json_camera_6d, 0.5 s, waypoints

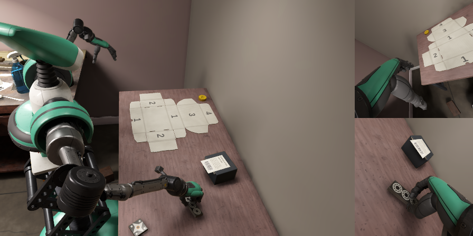R 54 348 1032, 3 84 54, 81 -34 48, 20, tips 17 27 123, 22 55 122, 7 68 129, -10 43 56, -22 42 50. L -412 -329 1401, -6 78 62, -88 25 -40, 96, tips 15 12 123, 21 -106 124, 4 -106 125, -13 -107 122, -28 -104 102. Base. Camera 1805, 6 -78 -63
{"right": {"position": [0.054, 0.348, 1.032], "rotation": [-0.591, -0.421, 0.688, 0.806, -0.344, 0.482], "gripper": 0.020, "thumb": [0.017, 0.027, 0.123], "index": [0.022, 0.055, 0.122], "middle": [0.007, 0.068, 0.129], "ring": [-0.010, 0.043, 0.056], "little": [-0.022, 0.042, 0.050]}, "left": {"position": [-0.412, -0.329, 1.401], "rotation": [0.472, 0.574, -0.669, -0.879, 0.254, -0.403], "gripper": 0.096, "thumb": [0.015, 0.012, 0.123], "index": [0.021, -0.106, 0.124], "middle": [0.004, -0.106, 0.125], "ring": [-0.013, -0.107, 0.122], "little": [-0.028, -0.104, 0.102]}, "base": [0.000, 0.000, 0.000]}

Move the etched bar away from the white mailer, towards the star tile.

{"right": {"position": [0.067, 0.391, 1.005], "rotation": [-0.497, -0.454, 0.739, 0.867, -0.281, 0.411], "gripper": 0.006, "thumb": [0.015, 0.032, 0.124], "index": [0.023, 0.061, 0.125], "middle": [0.007, 0.062, 0.125], "ring": [-0.010, 0.040, 0.066], "little": [-0.021, 0.039, 0.059]}, "left": {"position": [-0.412, -0.329, 1.402], "rotation": [0.473, 0.574, -0.668, -0.879, 0.254, -0.403], "gripper": 0.096, "thumb": [0.015, 0.012, 0.123], "index": [0.021, -0.106, 0.124], "middle": [0.004, -0.106, 0.125], "ring": [-0.013, -0.107, 0.122], "little": [-0.028, -0.104, 0.102]}, "base": [0.000, 0.000, 0.000]}
